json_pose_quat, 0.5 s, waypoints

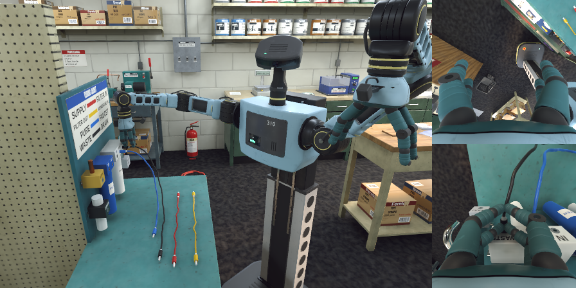R 417 -563 254, -3 2 -100, 57 82 0, 0, tips 19 -5 131, 19 8 132, -19 7 129, -19 -7 128. L 346 452 529, 0 0 -100, 0 -100 0, 112, tips 19 66 131, 19 -66 131, -19 -66 131, -19 66 131. Base. Camera 896 636 724, -61 -71 -36, -76 65 0
{"right": {"position": [0.417, -0.563, 0.254], "rotation": [0.018, -0.298, -0.954, -0.004], "gripper": 0.000, "thumb": [0.019, -0.005, 0.131], "index": [0.019, 0.008, 0.132], "middle": [-0.019, 0.007, 0.129], "ring": [-0.019, -0.007, 0.128]}, "left": {"position": [0.346, 0.452, 0.529], "rotation": [0.001, 1.000, 0.000, 0.001], "gripper": 0.112, "thumb": [0.019, 0.066, 0.131], "index": [0.019, -0.066, 0.131], "middle": [-0.019, -0.066, 0.131], "ring": [-0.019, 0.066, 0.131]}, "base": [0.000, 0.000, 0.000]}

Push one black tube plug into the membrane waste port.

{"right": {"position": [0.415, -0.562, 0.250], "rotation": [0.020, -0.297, -0.955, -0.005], "thumb": [0.018, 0.001, 0.129], "index": [0.019, -0.003, 0.127], "middle": [-0.019, 0.005, 0.128], "ring": [-0.019, -0.005, 0.128]}, "left": {"position": [0.349, 0.450, 0.529], "rotation": [0.000, 1.000, 0.000, 0.000]}}
